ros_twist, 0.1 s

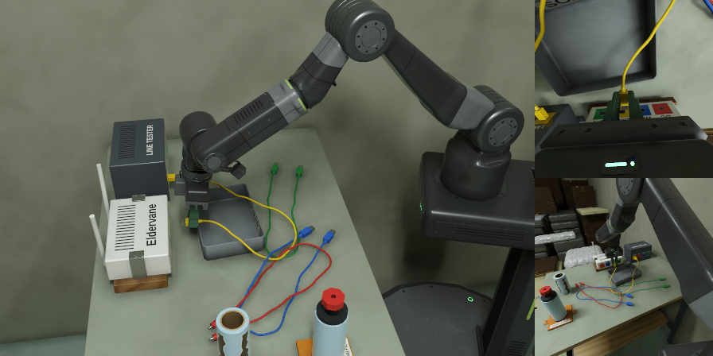R 683 262 74, 14 4 -99, -31 95 0, 14. Base. Camera 345 1195 939, 14 -78 -61, -98 -18 0

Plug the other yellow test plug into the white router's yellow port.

twist: {linear: {x: 0.034, y: -0.012, z: -0.043}, angular: {x: 0.01, y: 0.02, z: 0.03}}
gripper: {position: 0.000}
cmd_vel: {linear: {x: 0.000, y: 0.000}, angular: {z: 0.00}}
